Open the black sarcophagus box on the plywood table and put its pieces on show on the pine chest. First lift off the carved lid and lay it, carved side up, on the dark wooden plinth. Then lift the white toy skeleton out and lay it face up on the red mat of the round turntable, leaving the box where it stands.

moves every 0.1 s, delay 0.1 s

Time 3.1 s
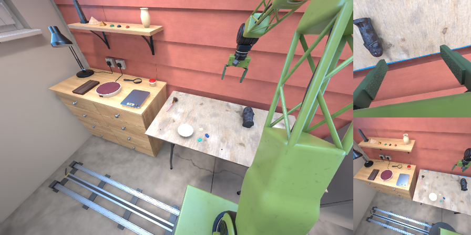C546 R592598428500600500406500534104e574483326

hold
R504504496
R511511489501500500500
R519519481503500499500
R524525475505501498500
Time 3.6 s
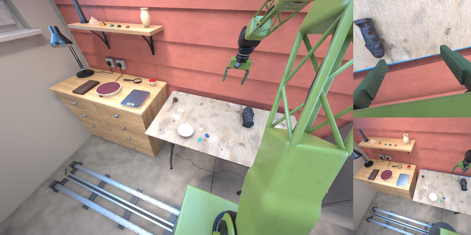C546 R596602425500600501406500534104e575483325

R528530471506501498500
R530532469506500497500
R531532469507500497500
R531531469508501497500
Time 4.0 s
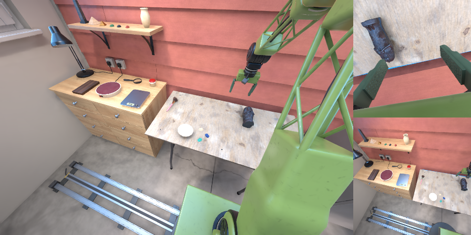C546 R608615412504599510406500534104e580480319

R532532469507501497500
R531532469507501497500
R530531470506501497500
R528529471505501498500
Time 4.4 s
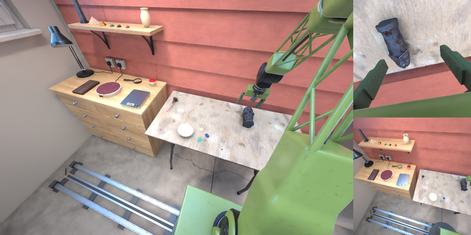C546 R622629399508597521407500536104e587480315

R523524476504500498500
R518518482
R510510489501500499500
R504505496
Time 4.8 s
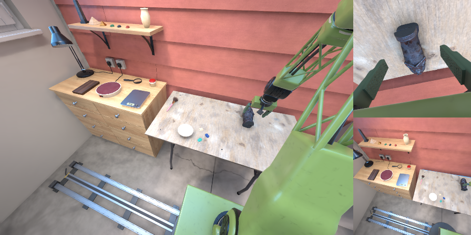C546 R631638389510596526407500536104e595481315

hold
hold
R501501501
R503504507
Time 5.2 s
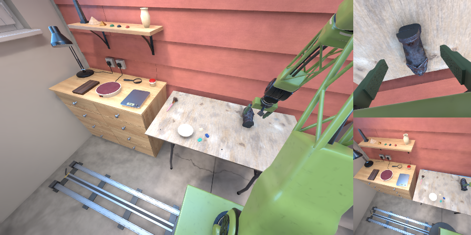C546 R631639389511596527407500536104e596481316

R506510515
R509515524
R512518530501500500500
R513522533
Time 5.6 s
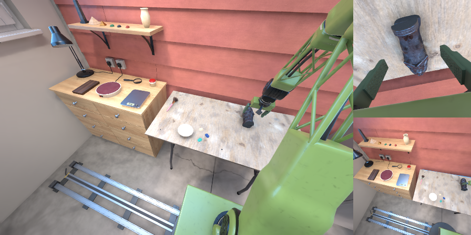C546 R634644397510596526407500536104e599485322

R513524532502500500500
R510524526
R508523518
R504519512
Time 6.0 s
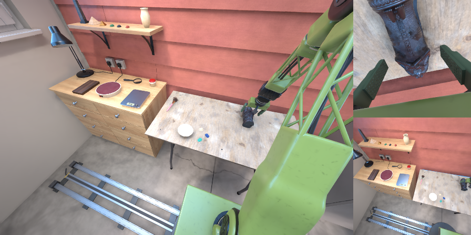C546 R639654409510595528407499536104e605495335

R502515507
R501507503
hold
hold
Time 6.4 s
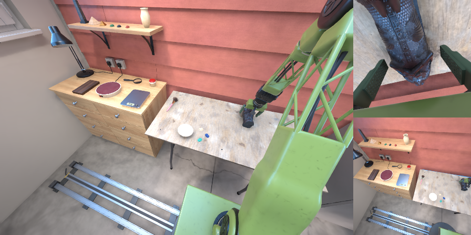C546 R640660412510595528407499536104e607500341

hold
R500500500500500500462
hold
hold
hold
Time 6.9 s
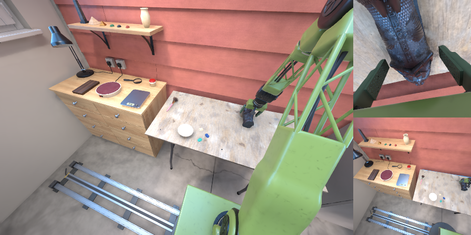C546 R640659412510595528407499536093e607500341

hold
hold
hold
hold
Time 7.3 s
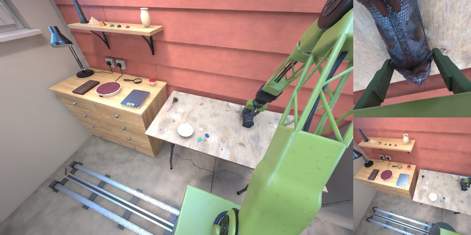C546 R640659412510595528407499536074e607500341

R500499500
R500493500
R500484500
R499474500500501500500
R496468501499503500500
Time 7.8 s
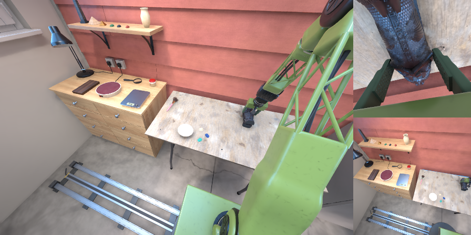C546 R640656412510595529407499536074e606498339

R489467504499507500500
R482471508500510500500
R476478510500512500500
R472485511500513500500
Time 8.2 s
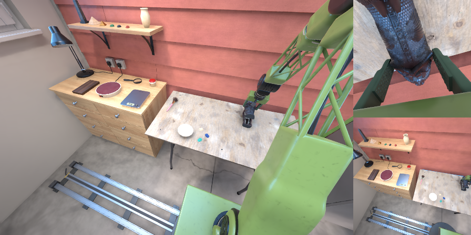C546 R636643414513595527411500545074e599491332

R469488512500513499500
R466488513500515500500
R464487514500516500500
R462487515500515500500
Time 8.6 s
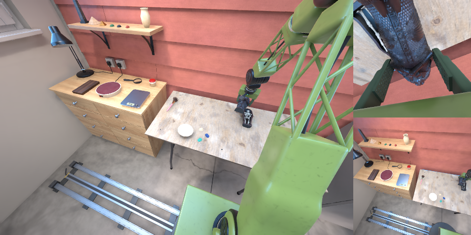C546 R623637419519595523422500562074e588489332

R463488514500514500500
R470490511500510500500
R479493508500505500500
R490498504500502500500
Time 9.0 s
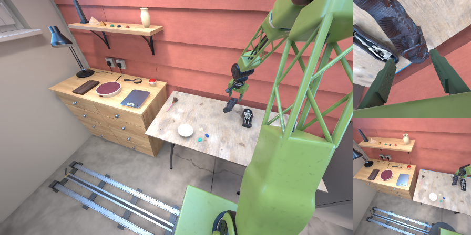C546 R607632424524595519436501577066e577488334

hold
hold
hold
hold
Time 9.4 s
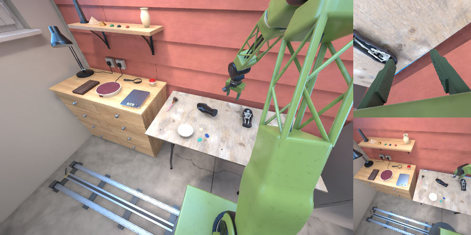C546 R605632426524595519437501578066e575488335

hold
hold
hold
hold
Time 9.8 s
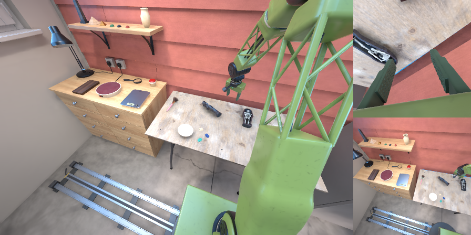C546 R605632426524595519437501578066e575488334

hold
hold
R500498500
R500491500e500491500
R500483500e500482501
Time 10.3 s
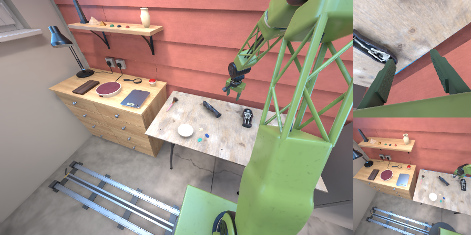C546 R605631425524595519437501578066e575488334

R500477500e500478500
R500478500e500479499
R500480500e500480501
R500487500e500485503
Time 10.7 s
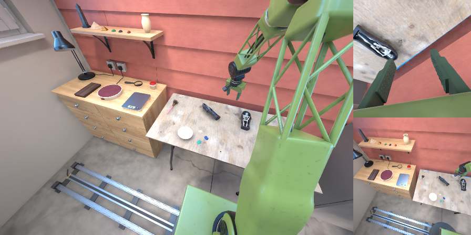C546 R605631426524595519437501578066e575488334

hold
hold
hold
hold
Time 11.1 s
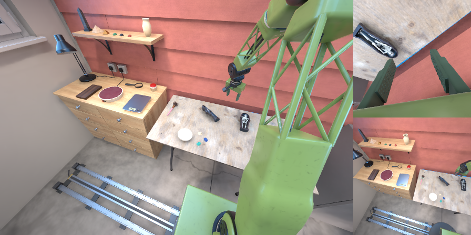C546 R605632425524595519437501578066e575488335

hold
B500500503
B500500515
B500500533
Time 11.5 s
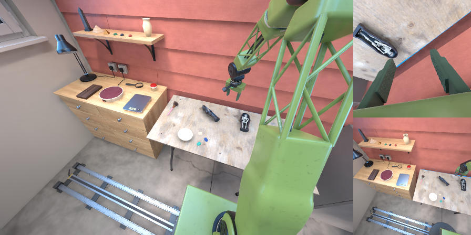C546 R605632426524595519437501578066e576488334

B500500549
B500500555
R500500500 B500500552
B500500540
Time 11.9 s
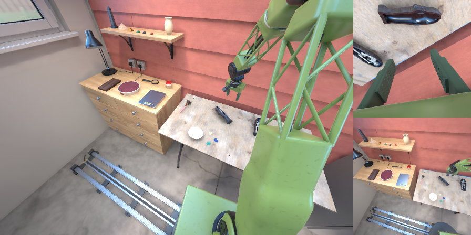C546 R605632426524595519437501578066e578488334

B500500522
hold
hold
hold
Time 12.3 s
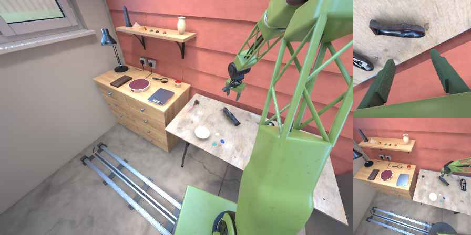C546 R605632426524595519437501578066e575488335

hold
R501501500500499500522
R504507498498493502500
R507513495496487503500
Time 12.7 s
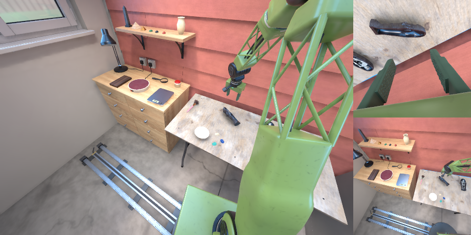C546 R605632425523595519436501576068e576488335

R508515495496485504500
R505513495496484505500
R505512495495483505500
R505512495495483504500
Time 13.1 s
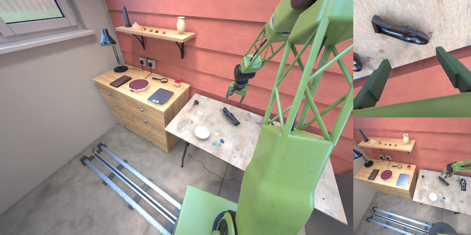C546 R608638423513598517420501559088e581490337

R505511496496483504500
R505510496496483505500
R504509495495483505500
R505510495495483504500
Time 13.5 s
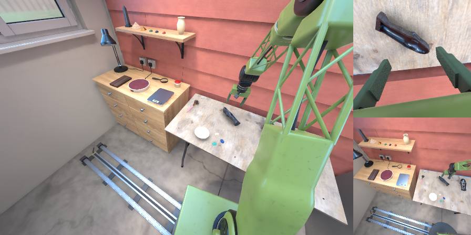C546 R610643421503599512407498537088e586493339

R504510495495483504500
R504509495495483504500
R505509495495483505500
R506510495495483505500
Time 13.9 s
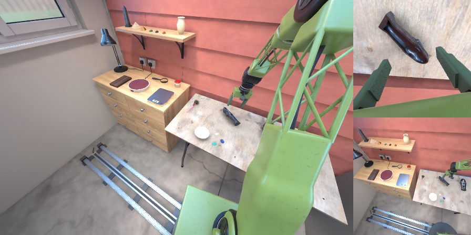C546 R612647419494600504401494512088e591497343

R506511495496483504500
R506510494496483504500
R507511494495484504500
R507512494495484504500
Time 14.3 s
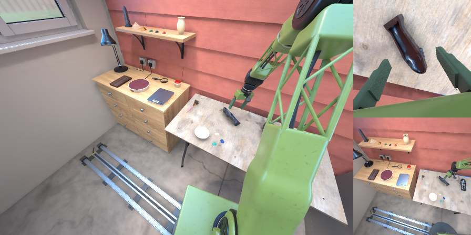C546 R615652417488599495402487487088e596501347

R507513493496484504500
R509513493496486504500
R506508496497492502500
hold
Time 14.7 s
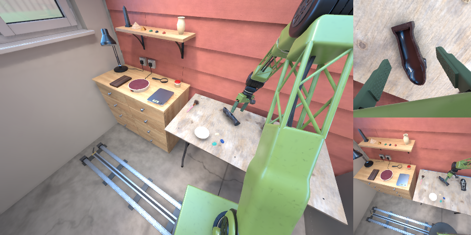C546 R618657414484598486408480467088e601507352

R500500499500500500500
hold
R500500500
R499501501
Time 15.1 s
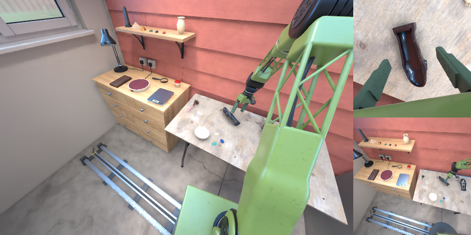C546 R618657414484598485408480466088e602507353

R500507504497500503500
R499513508493500506500
R499517511491499508500
R496518511490499508500
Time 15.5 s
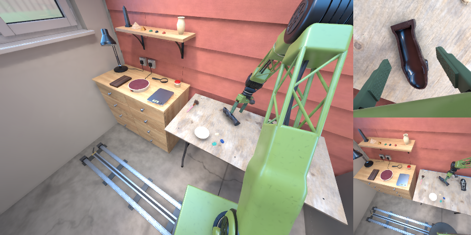C546 R618661416478595479410472468088e603512357

R493522513492499506500
R490526515495500504500
R489522513
R490517510500500501500
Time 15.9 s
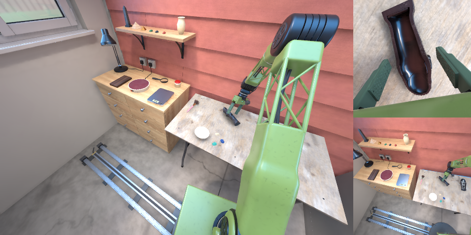C546 R615671422471590469412462471088e606525369

R491511507
R494509506
hold
hold
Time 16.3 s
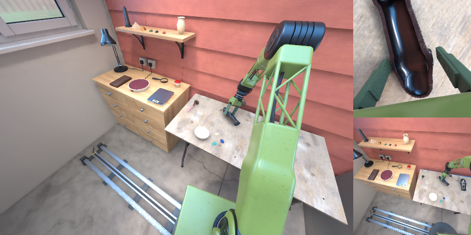C546 R611676425470590469413461470088e605530373

hold
R500501500
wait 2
R500502498501500497500
R500503497502500495500
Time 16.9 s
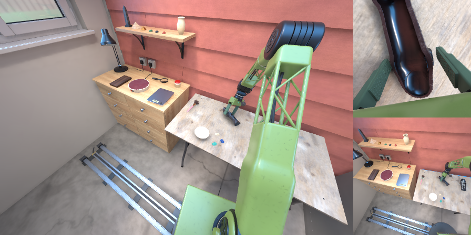C546 R611676425471590469413461470088e605530373

R500502497
R501501499500500499500
hold
hold
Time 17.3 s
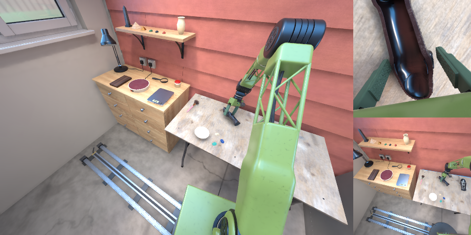C546 R612676424475592471411466469088e604529373

R500501500500500500483
hold
hold
hold
